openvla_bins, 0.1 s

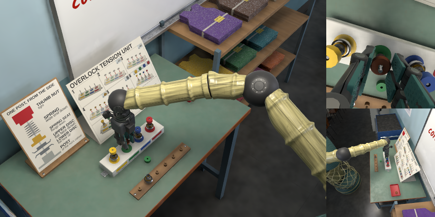R -151 126 1487, 1 66 75, 66 -57 49, 29. Camera 1291, -1 -67 -75

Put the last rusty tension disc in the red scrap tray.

129 121 122 128 128 128 59
